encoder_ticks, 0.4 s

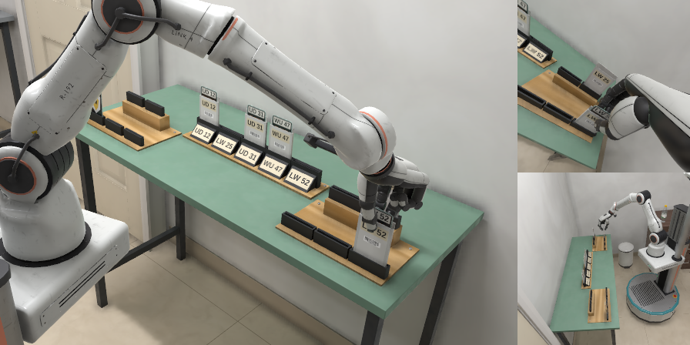R joints 74 29 93 38 52 -103, 375 -582 139, 8 -2 -100, 94 -32 9, 17, tips 21 48 177, 33 86 178, 9 86 178, -14 57 91, -30 55 83. Torso joints 492. Base. Camera -580 -690 770, 81 32 -50, 39 -92 5
2887,2379,3105,2486,2634,876,17,21,48,177,33,86,178,9,86,178,-14,57,91,-30,55,83,492,0,0,2048

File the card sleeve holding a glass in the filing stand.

2884,2385,3108,2489,2622,875,17,21,48,176,33,86,178,9,86,178,-14,57,94,-30,56,85,492,0,0,2048
